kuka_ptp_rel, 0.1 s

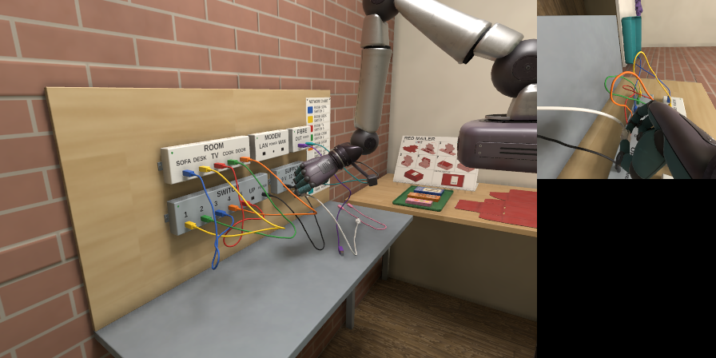R joints -4 57 1 117 -42 -54 -60, 535 147 1019, 76 0 -65, 0 100 0, 3, tips 18 34 106, 19 59 109, 7 45 63, -10 43 56, -22 42 51. Torso joints 909. Base. Camera 56 868 1278, 61 -75 -24, -78 -62 -4

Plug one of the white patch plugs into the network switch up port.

PTP_REL {A1 -0.84, A2 1.21, A3 0.22, A4 -2.88, A5 1.31, A6 1.16, A7 0.14}
GRIP(0.0)
